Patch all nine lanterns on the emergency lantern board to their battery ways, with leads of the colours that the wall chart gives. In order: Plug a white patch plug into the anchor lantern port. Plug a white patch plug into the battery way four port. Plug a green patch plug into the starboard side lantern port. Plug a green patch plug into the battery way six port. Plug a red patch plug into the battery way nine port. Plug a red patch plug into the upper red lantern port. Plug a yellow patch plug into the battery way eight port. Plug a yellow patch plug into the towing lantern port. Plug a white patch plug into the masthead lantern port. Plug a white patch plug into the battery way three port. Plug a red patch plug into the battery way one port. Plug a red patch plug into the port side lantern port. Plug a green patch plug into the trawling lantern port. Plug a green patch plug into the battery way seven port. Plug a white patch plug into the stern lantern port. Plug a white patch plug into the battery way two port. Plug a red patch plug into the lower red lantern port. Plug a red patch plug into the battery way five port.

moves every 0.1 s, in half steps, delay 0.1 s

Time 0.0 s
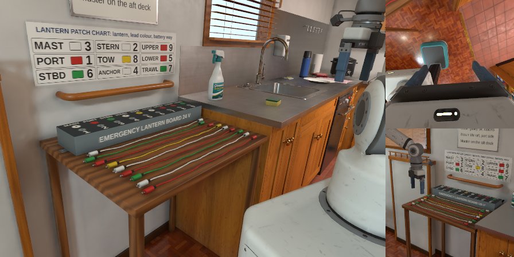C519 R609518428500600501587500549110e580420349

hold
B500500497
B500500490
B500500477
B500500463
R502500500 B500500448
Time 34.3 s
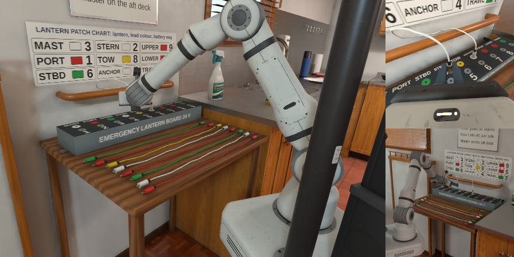C519 R443561505470536588595500533013e530485424

R500510498
R500512498
R500512498
R500512498
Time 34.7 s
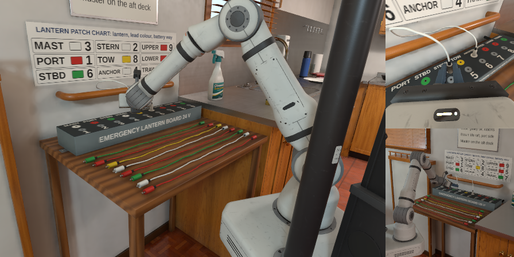C519 R443563505470536588595500533013e529485424

R500510498
R500510498
R500510500
R500512500
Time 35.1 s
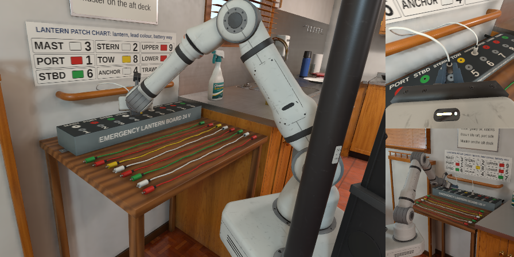C519 R443565504469536588595500533013e528486425

R500512500
R500512500
R500510500
R500510500
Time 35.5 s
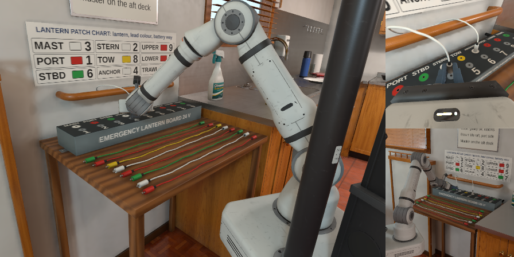C519 R443568505470536588595500533013e527487425

R500510500
R500512500
R502512500
R502512500
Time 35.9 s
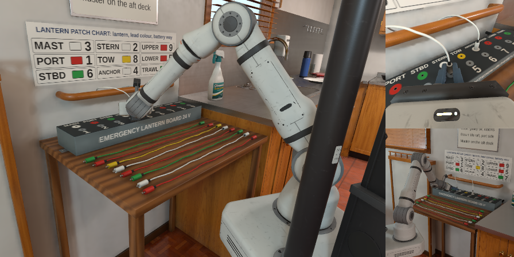C519 R443571505470536588595500532013e525488426

R500512500
R498514498
R498518500
R498520500
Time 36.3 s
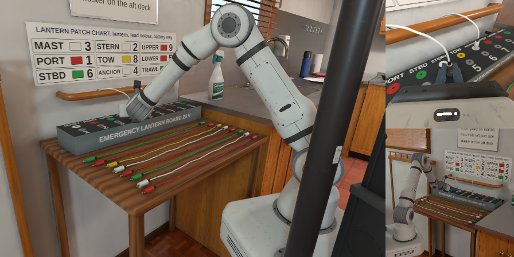C519 R443572505470535589595500532013e524489426

R498522500
R498526500
R498526500
R498524500
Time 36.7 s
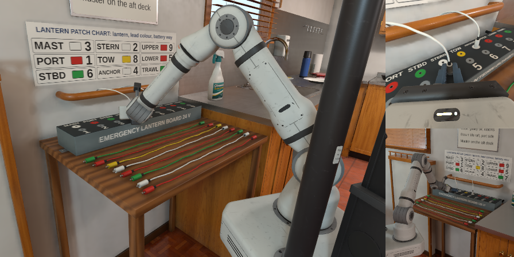C519 R443573505470534589595500532013e523490426

R498526500
hold
hold
R498514500
R498504498494500499510
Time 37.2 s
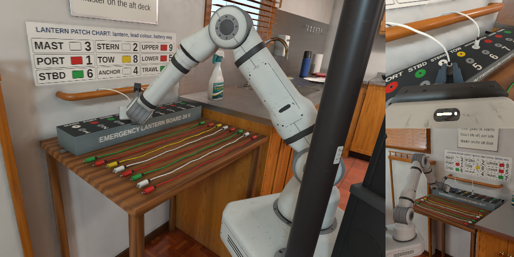C519 R443573505470533589595500532013e523490426

R498502498496500499509
hold
hold
R502494498
